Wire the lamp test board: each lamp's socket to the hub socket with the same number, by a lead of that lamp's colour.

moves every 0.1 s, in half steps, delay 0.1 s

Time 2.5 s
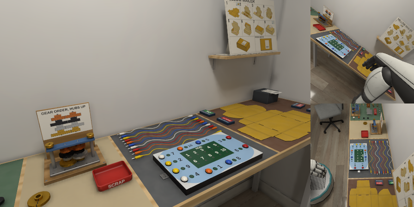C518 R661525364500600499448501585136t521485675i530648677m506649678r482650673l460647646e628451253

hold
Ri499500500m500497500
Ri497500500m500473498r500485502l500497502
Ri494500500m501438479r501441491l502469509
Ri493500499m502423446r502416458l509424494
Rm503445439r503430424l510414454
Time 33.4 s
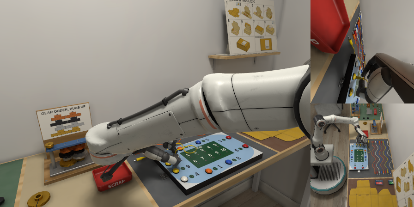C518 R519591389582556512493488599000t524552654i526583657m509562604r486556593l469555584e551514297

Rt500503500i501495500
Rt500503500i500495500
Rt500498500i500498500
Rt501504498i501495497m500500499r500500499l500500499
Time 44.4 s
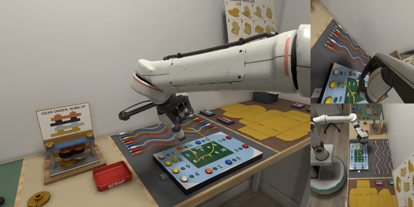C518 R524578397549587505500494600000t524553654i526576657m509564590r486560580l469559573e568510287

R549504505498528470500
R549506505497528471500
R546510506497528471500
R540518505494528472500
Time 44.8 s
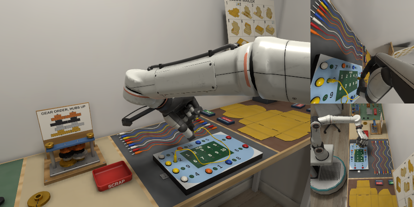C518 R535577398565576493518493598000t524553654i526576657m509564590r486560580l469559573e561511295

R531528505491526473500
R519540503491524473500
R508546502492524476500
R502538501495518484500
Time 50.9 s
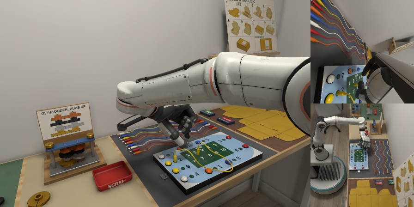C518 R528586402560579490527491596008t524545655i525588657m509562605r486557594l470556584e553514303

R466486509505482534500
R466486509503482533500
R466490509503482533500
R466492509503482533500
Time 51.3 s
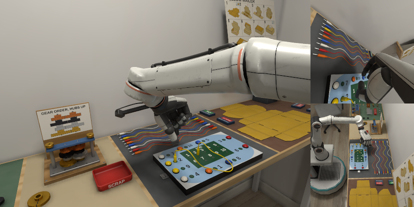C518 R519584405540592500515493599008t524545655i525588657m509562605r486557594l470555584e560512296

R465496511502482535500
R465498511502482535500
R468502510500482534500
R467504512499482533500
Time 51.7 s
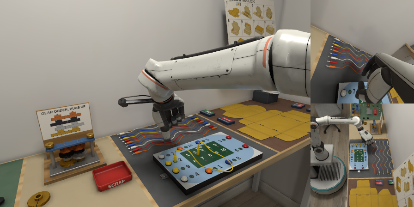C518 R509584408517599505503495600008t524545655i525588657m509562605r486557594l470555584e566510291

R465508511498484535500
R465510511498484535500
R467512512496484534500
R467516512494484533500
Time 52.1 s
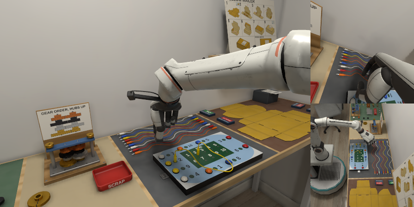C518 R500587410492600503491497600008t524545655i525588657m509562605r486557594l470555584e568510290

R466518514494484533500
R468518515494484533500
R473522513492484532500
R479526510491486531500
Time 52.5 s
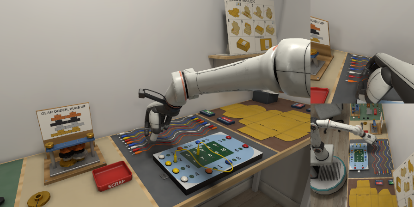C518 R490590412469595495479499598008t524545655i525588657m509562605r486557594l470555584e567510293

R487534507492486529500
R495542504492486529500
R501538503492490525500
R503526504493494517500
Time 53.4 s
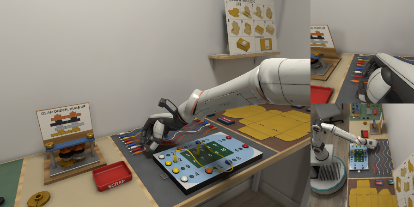C518 R486600413447583482467500595008t524545655i525588657m509562605r486557594l470555584e566513304

hold
hold
R502498496
hold
hold
R501500498
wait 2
R492500494505498503500
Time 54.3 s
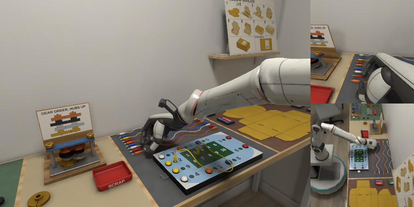C518 R486600413447583482467500595008t524545655i525588657m509562605r486557594l470555584e566513304

R485502485512500506500
R480508478517500507500
R477514475520500508500
R486520479513502505500
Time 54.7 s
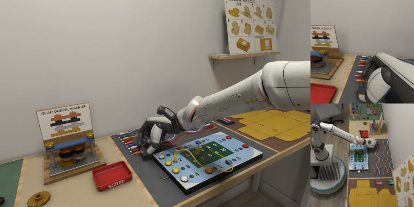C518 R482601410444582489467489594008t524545655i525588657m509562605r486557594l470555584e566512301

R500522487500502500500
R506514488490500497500
R513508484482500495500
R514506482483500493500
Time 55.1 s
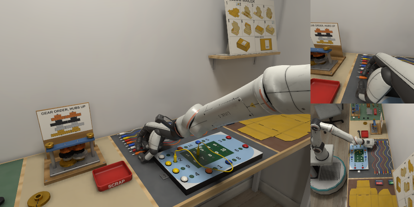C518 R482605407444582489468491594006t525547654i525588657m509562605r486557594l470555584e566511299

R512506486487500495500
R507504490490498497500t499497501
Rt499497501
R502504496498500499500
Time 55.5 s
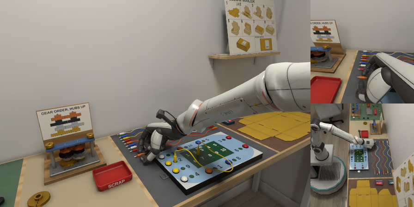C518 R484605405447583482467499594008t525546654i525588657m509562605r486557594l470555584e566511299

Rt499500501i500499500
Rt499505500i500495500
hold
Ri500495500
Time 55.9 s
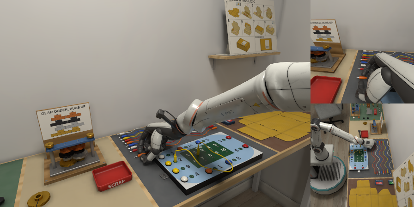C518 R484605404447583482467499594005t525547655i525586657m509562605r486557594l470555584e566511299

Rt499503500i500495500
Ri500495500
Rt500502500i501495500
Rt500503500i501495500
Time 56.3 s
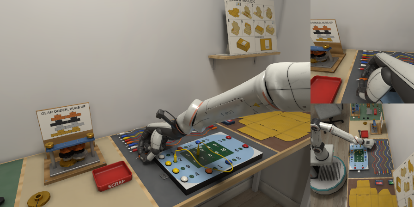C518 R484605404447583482467499594000t525551654i526581657m509561605r486557594l470555584e566511299

Ri501494499
Rt499501500i500498499
Rt499504498i500496497m500500498r500501497l500500498
Rt500506497i501494496m500500495r500500496l501500496
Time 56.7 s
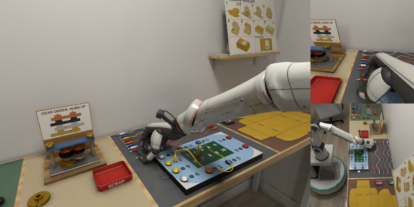C518 R484605404447583482467499594000t525552655i526578657m509561605r486557594l470555584e566511299

Rr500500496
Rt500506498m500500495r500500496l501501496
Rm500500496r500500496l501501496
Rm500500496r500500496
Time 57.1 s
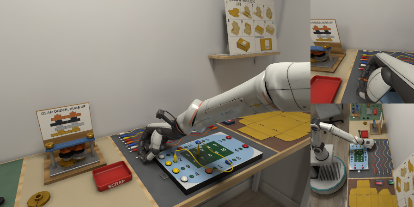C518 R484605404447583482467499594000t525552654i526577656m509562599r486557588l470556579e566511299

Rm500500496r500501496l500501497
Rm500500496r499501496l500501497
Rm500500496r499501496l500501497
Rm500500496r499501496l500501497
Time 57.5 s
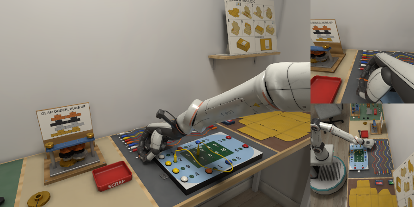C518 R484605404447583482467500595000t525553654i526577656m509562594r486558584l470558575e566511299

hold
Rm500502498r500502498l500501498
R499500497500502496500
R499494497502502492500
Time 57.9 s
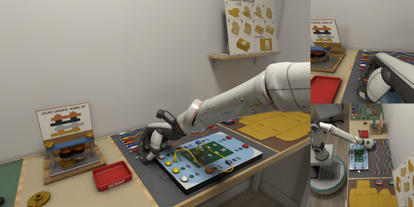C518 R484605404447583482468500595000t525553654i526577656m509563590r486559580l469559572e566511299

R500484496505506487500m500501499r499502499
R505472496508508480500t500504498i501496498
R510460489510510476500
R523452482510510476500t500505498i501495498
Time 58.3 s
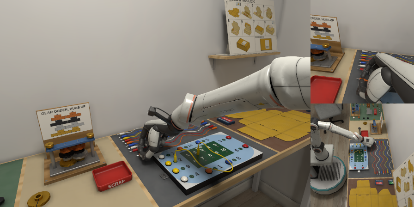C518 R485602404457589488472500596000t525553654i527577656m509564589r485561579l469559572e567511295

R536448474507510477500i501494498
R550444465507510474500
R560436459506510471500
R563432456506512471500t500506497
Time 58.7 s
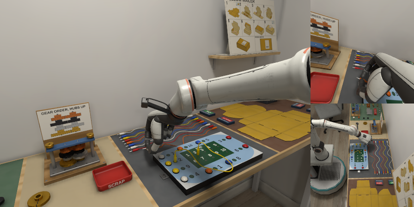C518 R494591398473596496480498598000t525553655i527576657m509564589r485561579l469559572e572510283

R565432457506512471500
R565434457505512469500
R563432456503512468500
R562434458500512469500
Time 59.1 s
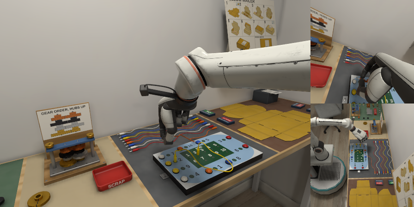C518 R509577389492600503489496599000t525553655i527576657m509564589r485561579l469559572e580511271

R563438461500512469500
R557454478500512466500
R544470502501514464500
R526494529499514463500
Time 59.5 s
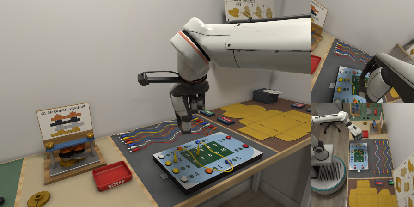C518 R523565383515599505497495600000t525553655i527576657m509564589r485561579l469559572e585512267

R515514549499516463500
R509526561499516463500
R505530568499516463500
R505530568499514463500
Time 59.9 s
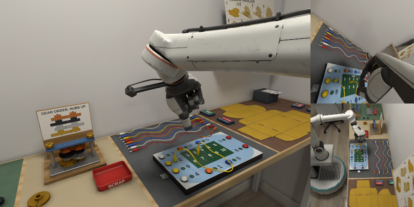C518 R527567393540592502507495600000t525553655i527576657m509564589r485561579l469559572e575510280

R505534568499516463500
R505536564498516465500
R506542557496514464500
R504550540497514467500
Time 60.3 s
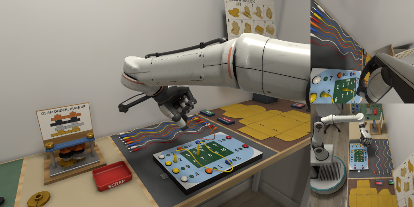C518 R529573407562578493518494598000t525553655i527576657m509564589r485561579l469559572e558513299

R501558523497512471500
R502558510497510476500
R502552501498508481500t501505498
R501538498498506486500i501495496
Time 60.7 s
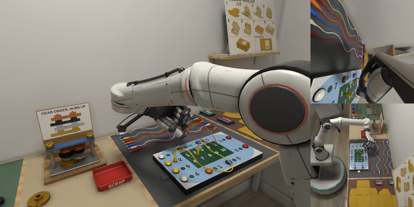C518 R530585412575564485525493596000t525553655i527576657m509564589r485561579l469559572e545520312

R503524499497502492500
R502512501499500497500
Rt500504498i500496498
R501498498500500500500t500502499i500498499m500499501r500500501l501500501
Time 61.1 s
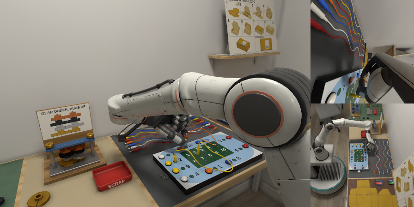C518 R530589412578560483527492596000t525553655i527577656m509564589r485561579l469559572e541523316

Rm500499503r500499502l501499503
Rm500499504r500499503
Rm500499504r500499503l501499503
hold
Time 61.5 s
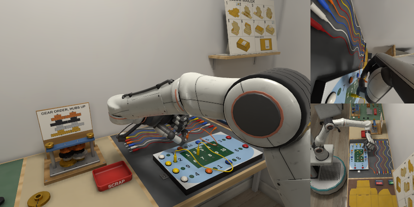C518 R530589411578560483527492596000t525552655i526577657m509563592r485560582l469558575e541523316

hold
R504504500493500496500
R506508501487500491500
R506510501485502490500
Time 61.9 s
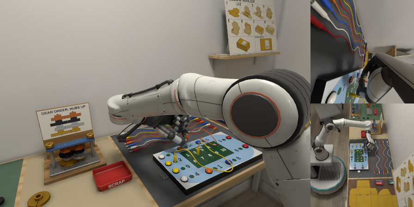C518 R530590411580557481527495596000t525553655i526577657m509562594r486560584l469558576e541523317

R505510498485500490500
R504510497
R503508499
R503506499
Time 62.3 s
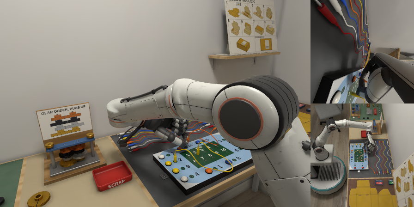C518 R531592411583551476526502596000t525553655i526577657m509562594r486560584l469558576e538526320

R502506501
R500504500501500503500
R498500499500502504500
R496500500500500504500
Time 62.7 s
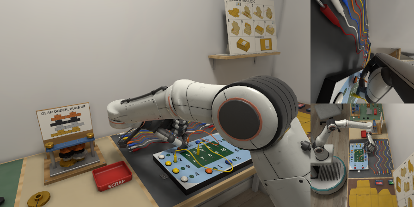C518 R531593411582552476527502596000t525552655i526577657m509562594r486560584l469558576e538526320

R497500501500500504500
R498498499501500503500
hold
hold
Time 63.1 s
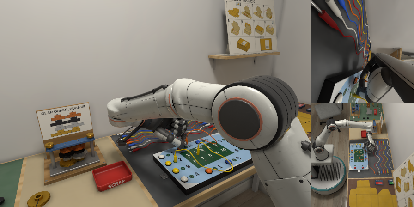C518 R530593412581554476527502596000t525552655i526577657m509562594r486560584l469558576e538526320

R503498499
hold
hold
hold
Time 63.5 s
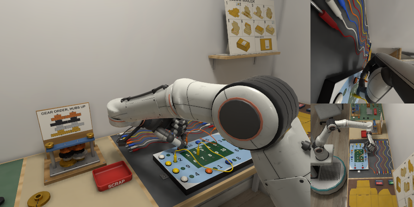C518 R530593412581554476527502596000t525552655i526577657m509562594r486560584l469558576e538526320

R502500496516500499500t501503499i500496498m500500502r500499501l501500501
R501502494529500497500t501505498i501494497m500501500r500500499l501500500
R501504494522500498500t502507497i502492496m500501498r500501498l500501498
R501510498t502509496i502491495m500501496r500501497
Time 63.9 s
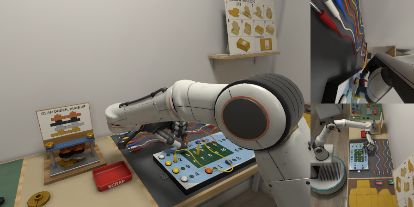C518 R530594411582555484526489596000t525552655i526577657m509563594r486559584l470558576e539525318

R503510499t502511495i502490494r500501497l500501498
R503510499t503512494i502488493m500501497r500501497l500501498
Rt503514493i502487492
Rt503515493i502485491
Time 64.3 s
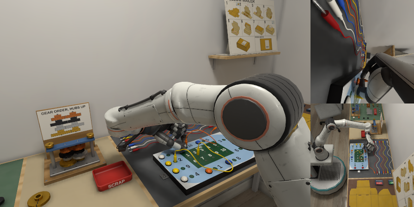C518 R530595411582555484527488596000t524553655i527577657m509564590r486561580l469559573e538525318

hold
hold
Rt502515492i493490494
Rt503517491
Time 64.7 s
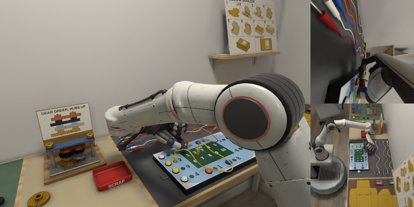C518 R530595411581556484527488596000t523555654i533568652m509564589r486561580l468559572e539525318

Ri497493497
R507500499i501490495
hold
hold
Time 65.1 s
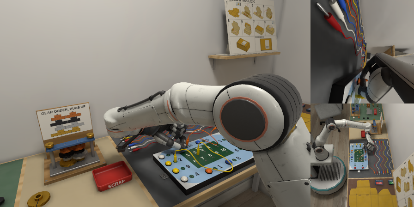C518 R529595411582555484526488596000t522556653i528571654m509564589r486561580l468559572e538525318

Ri502489494
Rt505518491i502486492
R507504499i503486492
R507508499
Rt506519490i503485491
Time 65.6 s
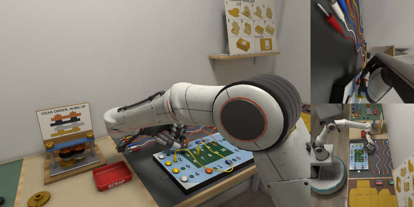C518 R529596411582555484526488596000t521556654i528571654m509564589r486561580l468559572e538525318

hold
Rt506517492i503487493
Rt505514494i502489495m500500501l501500501
Rt505511495i502492496m500499502r500499501l501499502
Rt504509497i501495498m500499504r500499503l501499503
Rt504507498i500497499m500499505r500499504l501498503
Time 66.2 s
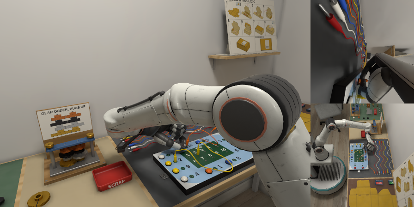C518 R529596411582556484526488596000t521556654i529570654m509563591r486560581l469559573e538525318

Rm500499504r500499504l501499503
Ri500496499m500499503
R507502499t504504499i499501500m500499504r500499503l501499502
R504500500t504497500i499509502m500500507r500498506l501498505
